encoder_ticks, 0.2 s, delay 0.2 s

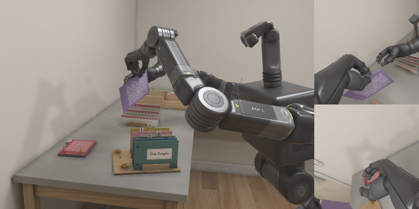R joints 109 80 -77 117 -104 44 -66, 558 -279 276, 49 81 -32, 80 -56 -20, 28, tips 15 25 124, 24 68 125, 6 68 125, -10 41 66, -21 40 59. L joints 109 6 -55 76 81 -70 32, 536 -149 334, -5 -45 -89, -71 65 -29, 0, tips 15 -42 124, 22 -54 125, 7 -53 125, -10 -41 56, -22 -42 51. Torso joints 166. Base. Camera 633 942 477, -15 -96 -23, -99 15 4
3288,2962,1176,3381,859,2553,1300,28,15,25,124,24,68,125,6,68,125,-10,41,66,-21,40,59,3288,2116,1426,2908,2971,1250,2416,0,15,-42,124,22,-54,125,7,-53,125,-10,-41,56,-22,-42,51,166,0,0,2048

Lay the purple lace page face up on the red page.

3282,3043,1204,3434,927,2396,1101,28,15,25,124,24,68,125,6,68,126,-10,41,66,-21,40,59,3335,2116,1400,2872,2883,1257,2666,0,22,-83,98,19,-33,114,4,-31,110,-10,-42,56,-21,-41,51,165,0,0,2048
